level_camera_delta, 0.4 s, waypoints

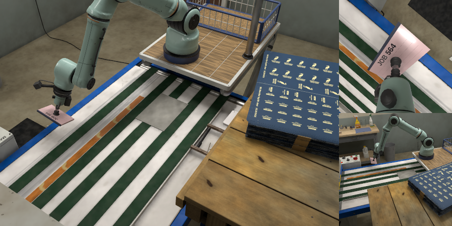R -438 910 991, -35 90 -25, -33 13 93, 0. Camera 995, 1 67 74, 100 -2 0

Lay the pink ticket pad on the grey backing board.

R656500538498499494500
